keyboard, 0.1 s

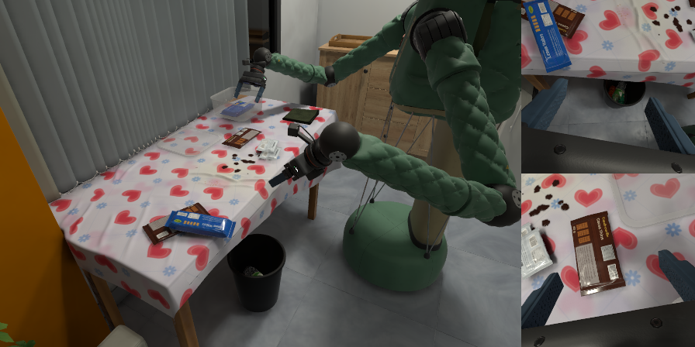R -80 520 1456, -38 73 -57, -83 0 55, 110. L 55 479 730, -52 71 47, 67 0 74, 89. Base. Camera 1430, -1 54 84, 100 3 0

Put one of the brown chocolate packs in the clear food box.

R> d4 r1 s11
